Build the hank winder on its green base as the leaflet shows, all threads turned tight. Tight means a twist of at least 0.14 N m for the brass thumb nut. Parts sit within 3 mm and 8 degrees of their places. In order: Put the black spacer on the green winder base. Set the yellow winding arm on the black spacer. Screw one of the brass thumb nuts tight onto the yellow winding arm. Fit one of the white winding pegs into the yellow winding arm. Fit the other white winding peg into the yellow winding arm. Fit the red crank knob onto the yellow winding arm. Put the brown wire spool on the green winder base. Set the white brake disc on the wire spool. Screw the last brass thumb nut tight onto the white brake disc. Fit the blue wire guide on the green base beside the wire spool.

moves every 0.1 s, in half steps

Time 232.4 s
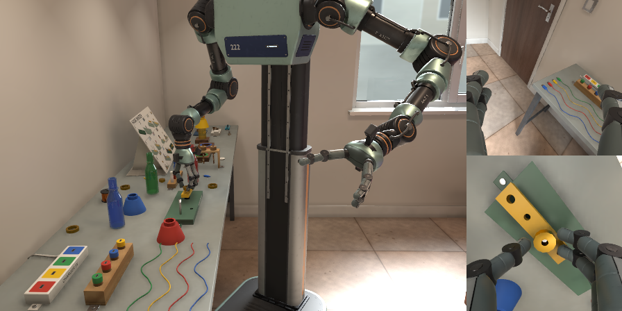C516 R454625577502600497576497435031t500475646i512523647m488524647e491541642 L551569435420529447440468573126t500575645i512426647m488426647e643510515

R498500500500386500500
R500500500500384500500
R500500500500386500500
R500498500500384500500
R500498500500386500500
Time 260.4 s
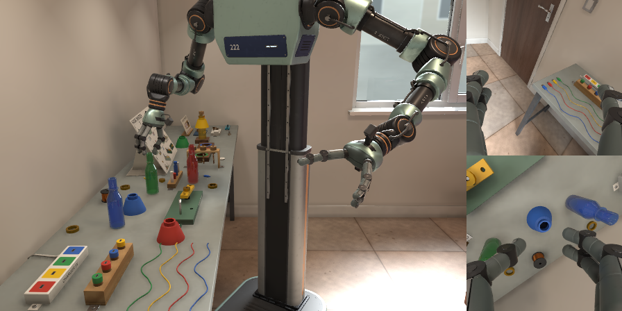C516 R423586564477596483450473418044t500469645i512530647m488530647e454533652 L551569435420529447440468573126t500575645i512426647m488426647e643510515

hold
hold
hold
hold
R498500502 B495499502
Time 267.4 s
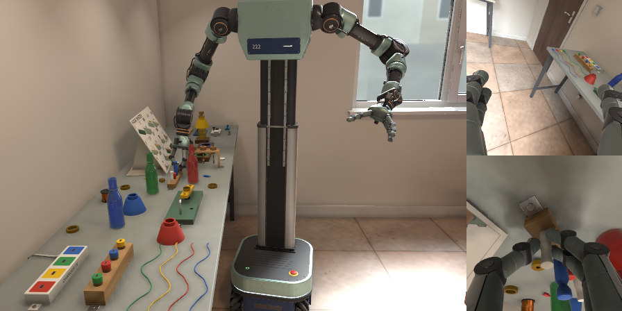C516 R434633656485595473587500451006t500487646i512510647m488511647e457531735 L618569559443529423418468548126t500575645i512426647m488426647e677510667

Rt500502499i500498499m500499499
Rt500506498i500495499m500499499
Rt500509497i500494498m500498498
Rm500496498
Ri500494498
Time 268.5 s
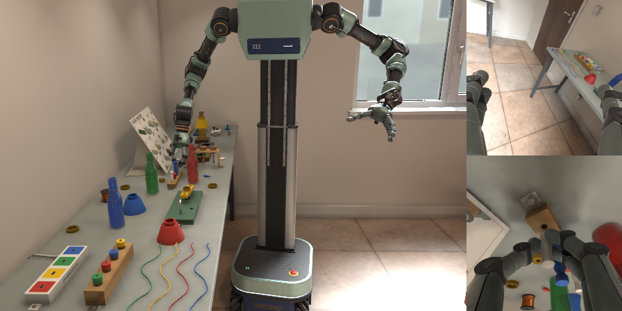C516 R435627656485595473587500451004t500488645i512508647m488510646e454529737 L618569559443529423418468548126t500575645i512426647m488426647e677510667

R494410494502494500500
R491402482502490502500i500493497
R489404470504486502500t500508497i500492497m500494498
R488416446504480504500
R485432421504476504500
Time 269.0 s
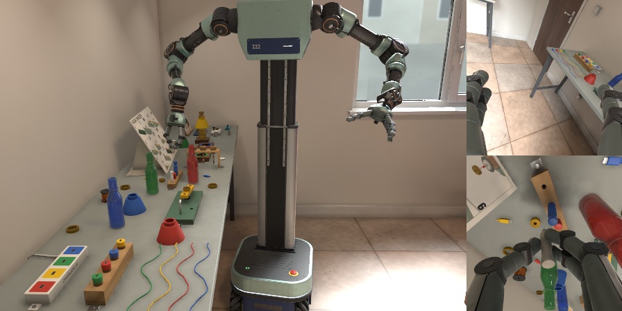C516 R432605649486596474592503461003t500489645i512508647m488510646e430508732 L618569559444529423418468548126t500575645i512426647m488426647e677510667

R488458406504476504500m500495498
R500488406502478504500
R516508403500476502500
R528520403498474500500
R542530398498472498500
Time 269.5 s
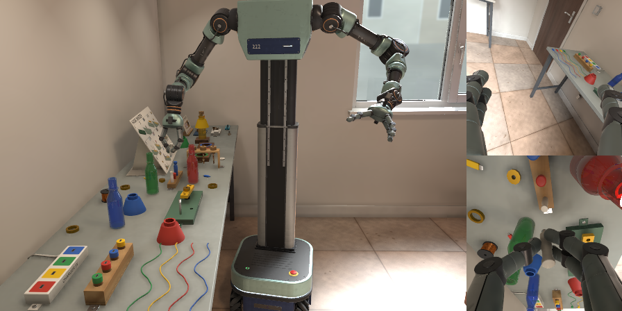C516 R434602623490596473598505483003t500489645i512508647m488510646e445534717 L618569559444529423418468548126t500575645i512426647m488426647e677510667

R550536400498472498500
R552538404498472496500
R555540408498474496500
R555538410496476496500
R549536420498480496500
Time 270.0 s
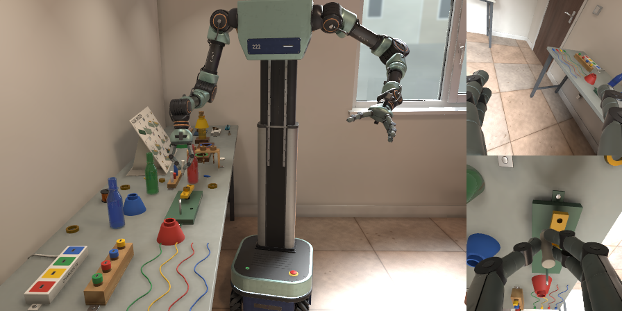C516 R450614594502595470600501510003t500489645i512508647m488510646e467550691 L618569559444529423418468548126t500575645i512426647m488426647e677510667

R540534434498486498500
R526530455
R513520475498498500500
R504508492
hold
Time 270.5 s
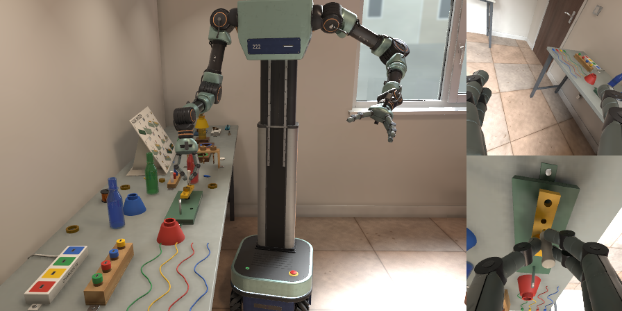C516 R455620585504595470599501515003t500489645i512508647m488510646e474550678 L618569559443529423418468548126t500575645i512426647m488426647e677510667

hold
hold
R498500502502500498500
R496504502508500496500
R494506502512500494500
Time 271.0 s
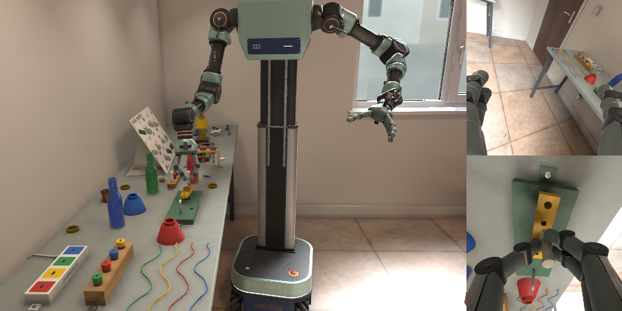C516 R455620585506596473599498515003t500489645i512508647m488510646e473550677 L618569559443529423418468548126t500575645i512426647m488426647e677510667

R494506504512500494500
R496504504510500494500
R498506504508500496500i500492496
R498506504
R498506504
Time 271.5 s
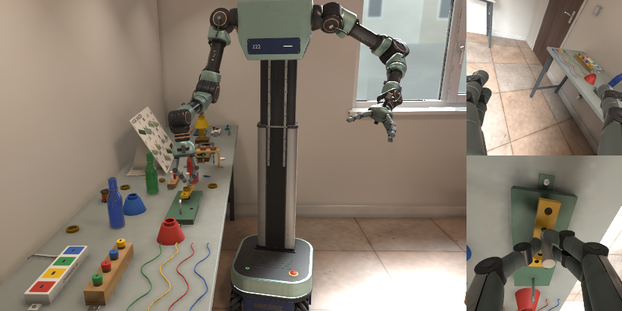C516 R454622586510597480599493514003t500489645i512507646m488510646e472549672 L618569559443529423418468548126t500575645i512426647m488426647e677510667

R498504502
R498504502
R500506502
R500506502
R500506500
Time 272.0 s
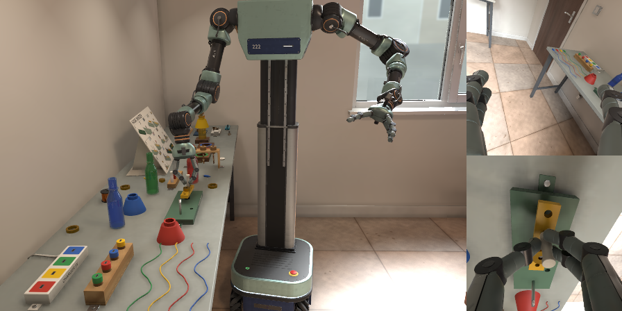C516 R454624586510597480599493514003t500489645i512507646m488510646e472549672 L618569559443529423418468548126t500575645i512426647m488426647e677510667

R498506502
R498504502
R498502502
hold
R500500502500498500500
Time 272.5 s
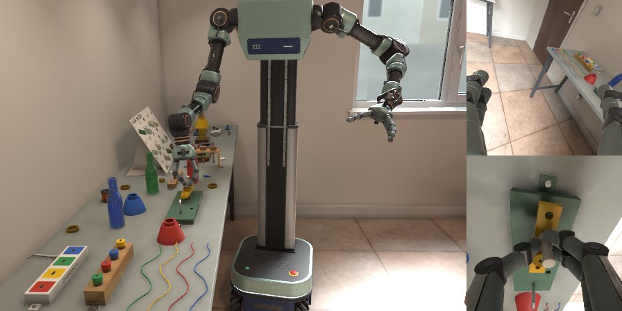C516 R454626586510597480599493515003t500489645i512507646m488510646e472548671 L618569559443529423418468548126t500575645i512426647m488426647e677510667

R498500502500496500500
R496498502500492500500
R496498502500492500500
R496500502500494500500
R498500502500496500500
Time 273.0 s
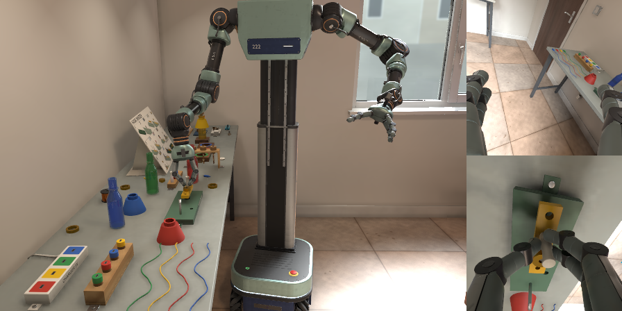C516 R453626586511598481598493520003t500489645i512507646m488510646e471548670 L618569559443529423418468548126t500575645i512426647m488426647e677510667

hold
hold
R500498502500498500500t500505498i500495498m500497499
Rt500501500i500499500m500499500
Rt500499500i500501500m500501500
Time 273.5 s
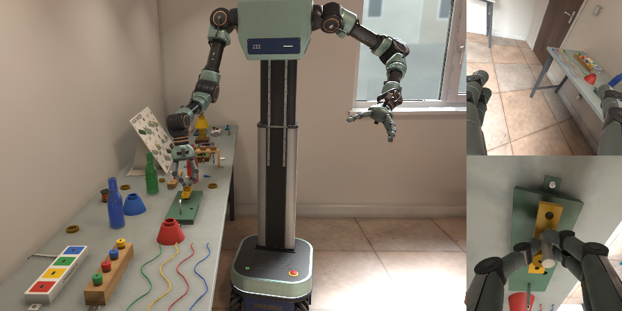C516 R453626586511598481597493522004t500488646i512507646m488510646e471548670 L618569559443529423418468548126t500575645i512426647m488426647e677510667

Rt500497500i500503500m500503500
Rt500496500i500504500m500504500
Rt500494500i500509500m500507500
R498496502t500486500i500518500m500515500
R498492502t500485500i500518500m500516500
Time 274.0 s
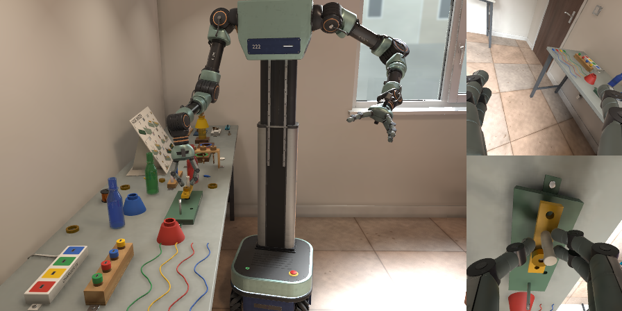C516 R453625586511598481597493522026t500477646i512520646m488521646e471548670 L618569559443529423418468548126t500575645i512426647m488426647e677510667

R498478504m500512500
R500460504
R498434506
R492416512498500500500
R477414537494498506500
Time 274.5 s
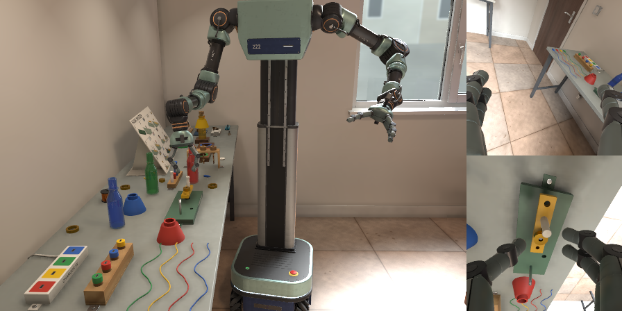C516 R452610588510597480597495522043t500469646i512529646m488530646e469549675 L618569559443529423418468548126t500575645i512426647m488426647e677510667

R458422566492494512500
R445444586493492516500
R437470594493490518500
R436494598494488512500
R440512596498488504500
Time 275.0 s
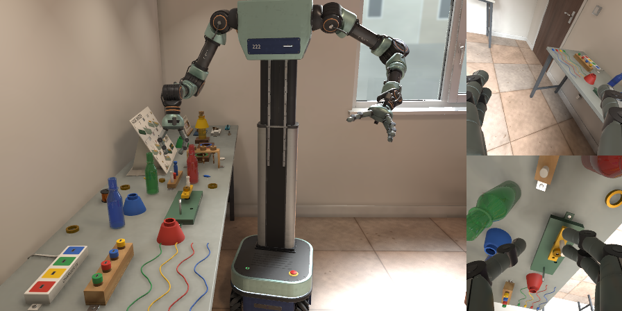C516 R439600609499597474595509529043t500469646i512529646m488530646e452543702 L618569559443529423418468548126t500575645i512426647m488426647e677510667

R447532594500486494500
R459552590498486488500
R478572561495490486500
R495578528495492486500
R504566508
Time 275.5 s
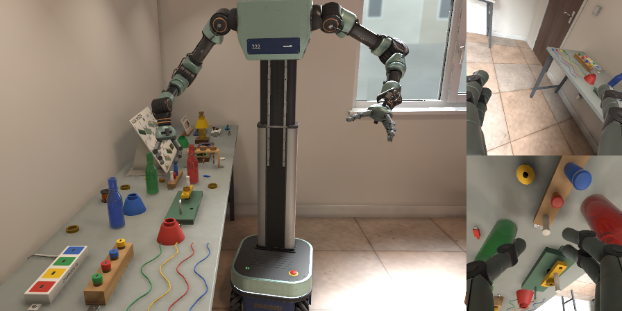C516 R430615627511595472592501539043t500469646i512529646m488530646e442533715 L618569559444529423418468548126t500575645i512426647m488426647e677510667

R504544498500498496500
R504520496
hold
hold
hold
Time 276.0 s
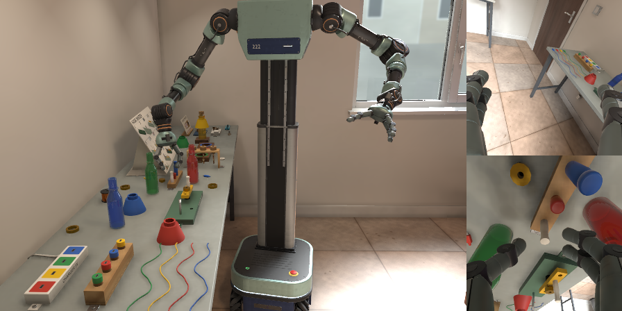C516 R431622626513595472592499540043t500469646i512529646m488530646e446536713 L618569559443529423418468548126t500575645i512426647m488426647e677510667

hold
R500514498t500504500i500496500m500496500
R502532494498500502500t500505500i500495500m500495500
R504542492t500505500
R506542490t500505500i500495500m500495500
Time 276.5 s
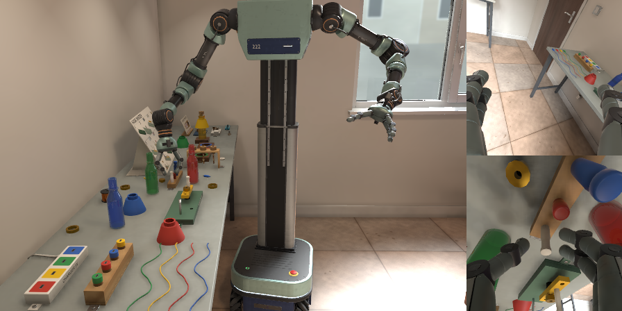C516 R431627625512595471592500540035t500473646i512525646m488526646e450540710 L618569559444529423418468548126t500575645i512426647m488426647e677510667

R506534492t500505500i500495500m500495500
R504522494t500505500m500495500
R502510498t500505500i500495500m500495500
Rt500505500i500495500m500495500
Rt500505500m500495500
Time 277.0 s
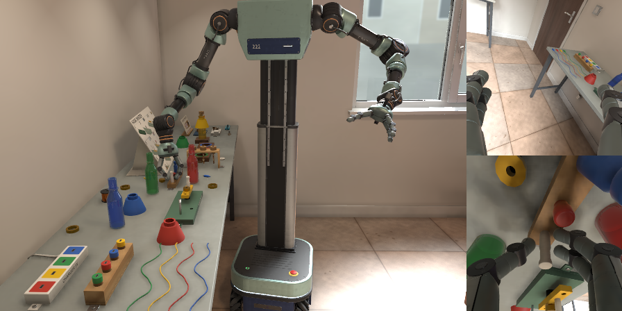C516 R432633623512595471592500540020t500481646i512518646m488518646e453543706 L618569559443529423418468548126t500575645i512426647m488426647e677510667

Rt500505500i500495500m500495500
Rt500505500i500495500m500495500
Rt500505500m500495500
Rt500505500i500495500m500495500
Rt500505500i500495500m500495500
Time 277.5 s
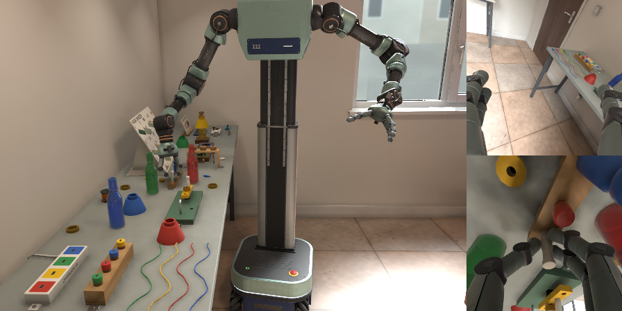C516 R432633623512595471592500540007t500488646i512512647m488512647e453543706 L618569559443529423418468548126t500575645i512426647m488426647e677510667

Rt500500499i500495500m500498500
Rt500502499i500499499
Rt500506497i500498498m500497498
Rt500510497i500496498m500495498
Rt500510496i500494498m500493497
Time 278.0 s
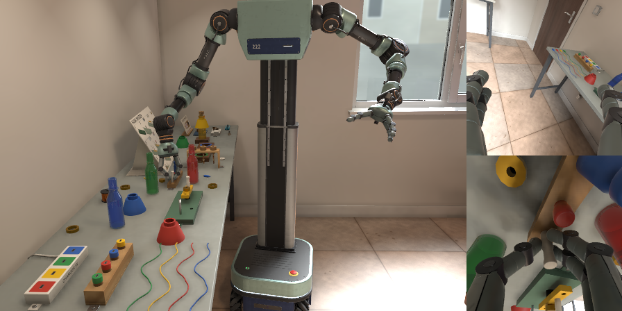C516 R432633623512595471592500540004t500489645i512511646m488511647e453543706 L618569559443529423418468548126t500575645i512426647m488426647e677510667

hold
hold
R500480502
R500460502t500507497
R498432500500500502500
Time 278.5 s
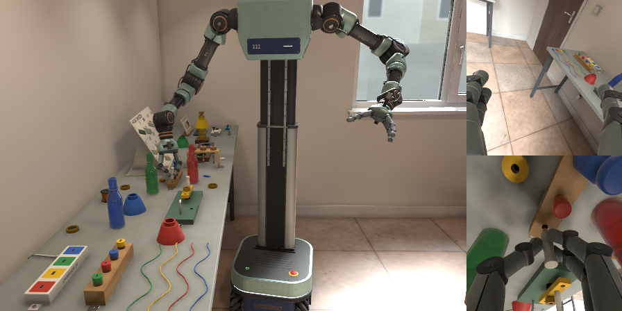C516 R432627623512595471592500540003t500490645i512511646m488511646e451541708 L618569559443529423418468548126t500575645i512426647m488426647e677510667

R500410496500502504500
R501396482502506508500
R505396466502512510500
R512418440500522510500
R519446415500532506500
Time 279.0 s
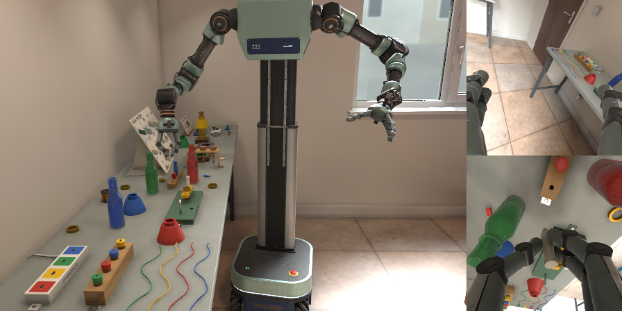C516 R433603613501596472596508528003t500490645i512511646m488511646e445537709 L618569559444529423418468548126t500575645i512426647m488426647e677510667

R526476397498538502500
R532500395498540498500
R538516397496542494500
R544524400496542492500
R553530406496542492500
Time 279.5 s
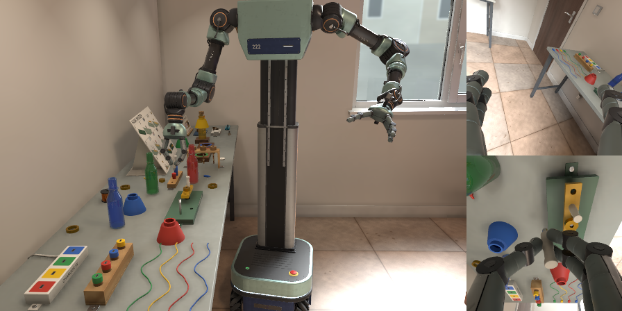C516 R443606585494595471599503490003t500490645i512511646m488511646e465549682 L618569559444529423418468548126t500575645i512426647m488426647e677510667

R557534414498540494500
R553544428498534496500
R542550444498528498500
R525548465498520500500
R505534484498512500500
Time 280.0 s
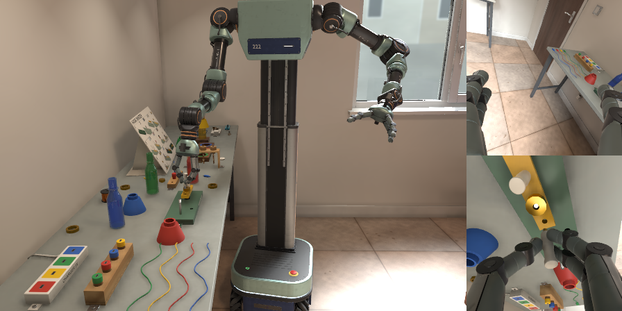C516 R454618569489595472593501464003t500490645i512511646m488511646e479547662 L619570559443529423418468548126t500575645i512426647m488426647e677510667

R498520496
hold
hold
hold
hold
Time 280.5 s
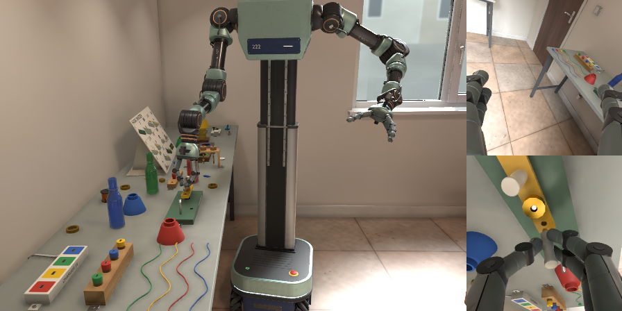C516 R454620568488595472593500463003t500490645i512511646m488511646e480546660 L618569559443529423418468548126t500575645i512426647m488426647e677510667

R496502504500500494500
R494504506500500490500i500493497
R492504504500500488500
R494502504502500490500
R496502504502500492500
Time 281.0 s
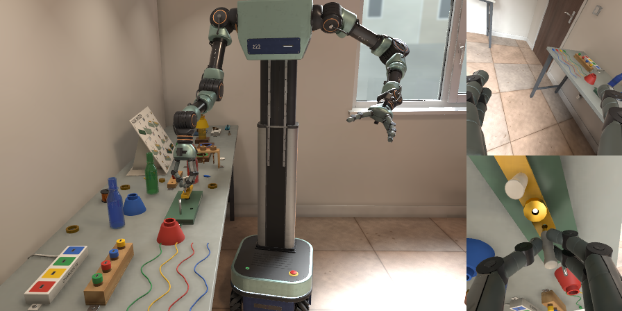C516 R453621569496596473593493463003t500490645i512510646m488511646e476545660 L618569559443529423418468548126t500575645i512426647m488426647e677510667

R498504504500500494500
R498506504
R498506504
R500504502
R500504502
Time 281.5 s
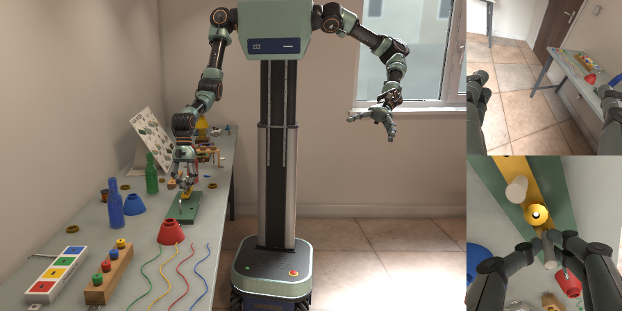C516 R453623569498596472592491463003t500490645i512510646m488511646e475545659 L618569559443529423418468548126t500575645i512426647m488426647e677510667

R500506502
R500508502
R500506502
R498504502
R498502502
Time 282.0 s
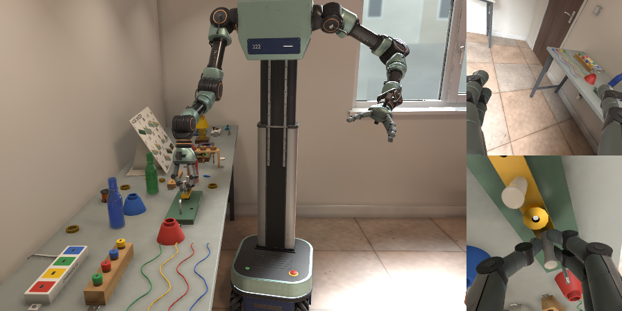C516 R453625569498596472592491463003t500490645i512510646m488511646e475545659 L618569559443529423418468548126t500575645i512426647m488426647e677510667

R498502502
hold
hold
hold
Rt500503499i500497499m500496499
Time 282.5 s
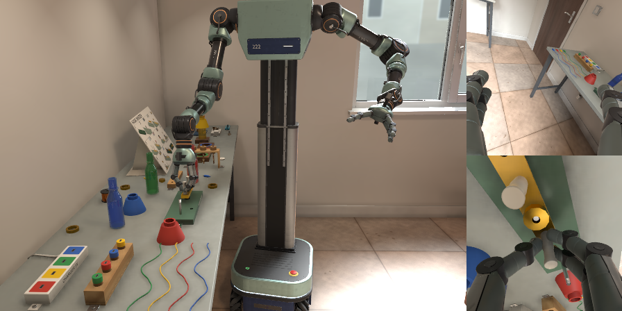C516 R453625569498596472592491463003t500490645i512510646m488511646e475545658 L618569559443529423418468548126t500575645i512426647m488426647e677510667

Rt500501500i500499500m500499500
Rt500499500i500502500m500502500
Rt500498500i500503500m500503500
Rt500496500i500504500m500504500
Rt500491500i500508500m500508500
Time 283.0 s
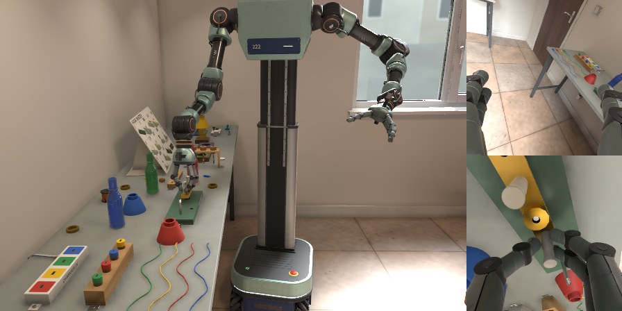C516 R453625569498596472592491463010t500486646i512514646m488514647e475545658 L618569559443529423418468548126t500575645i512426647m488426647e677510667

R500496502t500483500i500516500m500516500
R500492502t500483500i500516500m500516500
R500476502
R498456504
R496430508500496500500
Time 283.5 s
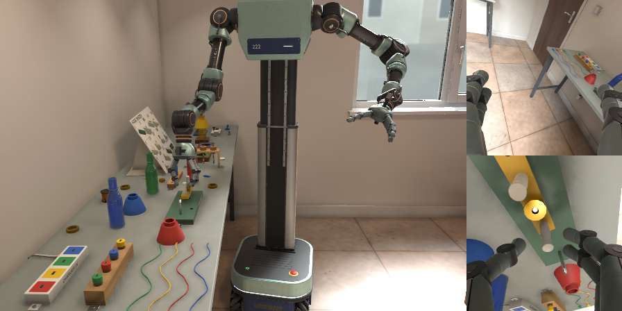C516 R453618569498596472593491463045t500468646i512531647m488531647e475545660 L618569559443529423418468548126t500575645i512426647m488426647e677510667

R495416518500492500500
R482420549500486502500
R469440583500478506500
R460462606498472510500
R452476614498468512500
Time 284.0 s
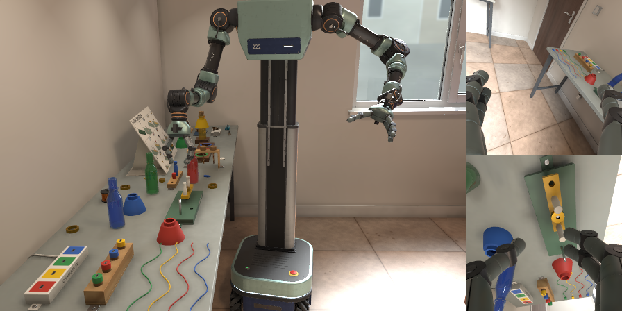C516 R447603585498596471597496478046t500468646i512531647m488531647e468549679 L618569559443529423418468548126t500575645i512426647m488426647e677510667

R448484614502466512500
R446488610503466514500
R446490610504466512500
R450494612504466508500
R458504612502466502500
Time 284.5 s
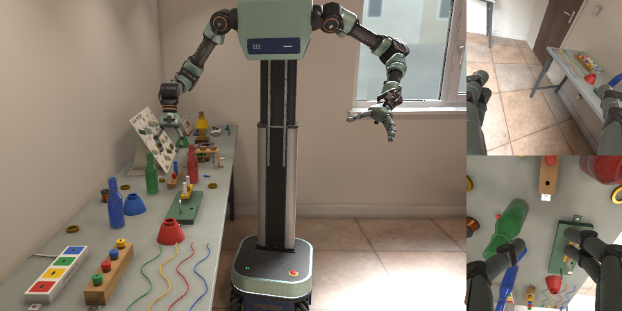C516 R432600618497596473599507513046t500468646i512531647m488531647e445537710 L618569559443529423418468548126t500575645i512426647m488426647e677510667

R468516611502466498500
R484542601500468494500
R497570580498472490500
R504588544498478490500
R508592512498486492500
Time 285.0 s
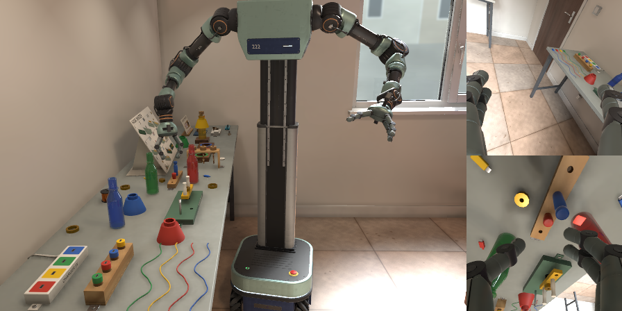C516 R430616638511596472593501538046t500468646i512531647m488531647e436523724 L618569559444529423418468548126t500575645i512426647m488426647e677510667

R510576496498492496500
R508550492
R504524496
R502506500500500500500
hold
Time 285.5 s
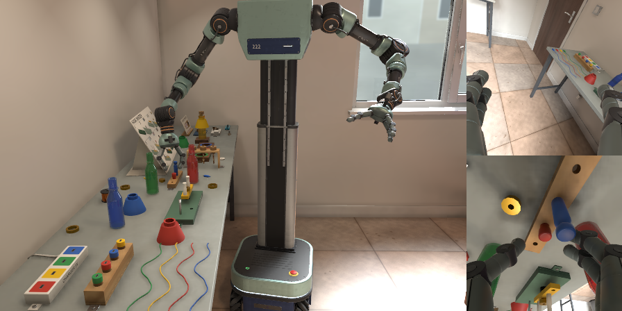C516 R432626636512595472592500540046t500468646i512531647m488531647e446533720 L618569559443529423418468548126t500575645i512426647m488426647e677510667

hold
R500510498t500505500i500496500m500495500
R502522496i500495500
R506528494t500506500i500495500m500495500
R506528492t500506500i500495500m500495500
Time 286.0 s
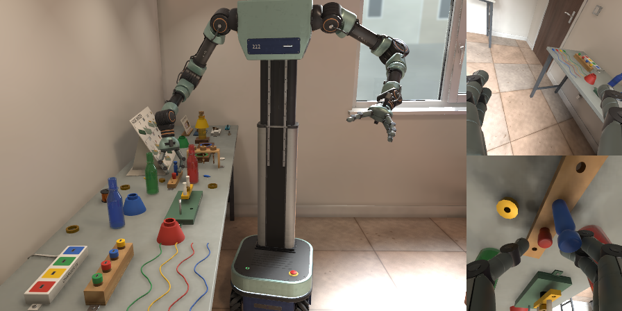C516 R432631635513595472592500540036t500474646i512527647m488527647e448536718 L618569559444529423418468548126t500575645i512426647m488426647e677510667

R504522494t500506500i500495500m500495500
R502514498t500506500i500495500m500495500
R500506500t500506500i500495500m500495500
Rt500506500i500495500m500495500
Rt500506500i500495500m500495500
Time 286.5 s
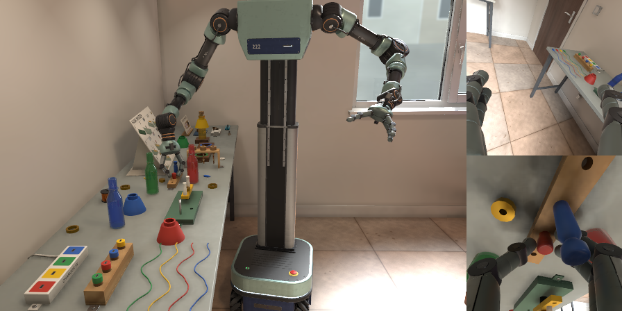C516 R433633634512595472592500540019t500483646i512519647m488519647e451539715 L618569559443529423418468548126t500575645i512426647m488426647e677510667

Rt500506500i500495500m500495500
Rt500506500i500495500m500495500
Rt500500499i500495500m500494500
Rt500499499i500495500m500499499
Rt500505498i500499499m500497499
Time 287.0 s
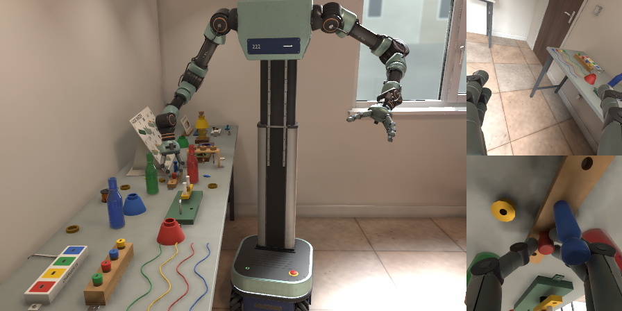C516 R433633634512595472592500540013t500484646i512514647m488515647e451539715 L618569559443529423418468548126t500575645i512426647m488426647e677510667

Rt500511497i500497499m500496498
Rt500515495i500495497m500493497
Ri500492497m500491497
hold
Rt500511496
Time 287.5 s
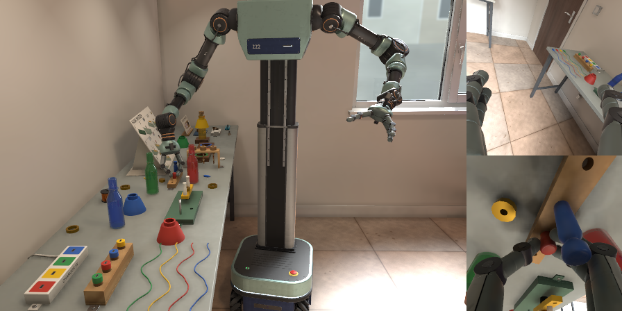C516 R433633634512595472592500540010t500488645i512515646m488516647e451539715 L618569559444529423418468548126t500575645i512426647m488426647e677510667

hold
R502496502
R502482502
R500464500
R492438494500502502500
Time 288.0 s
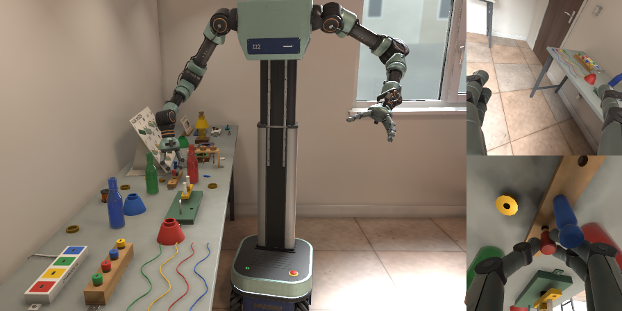C516 R433630634512595472592500540010t500488646i512514646m488516647e449537717 L618569559443529423418468548126t500575645i512426647m488426647e677510667

R483416487500502506500
R479408469500504510500
R482408451500506512500
R505426430500508510500
R533452417500508508500
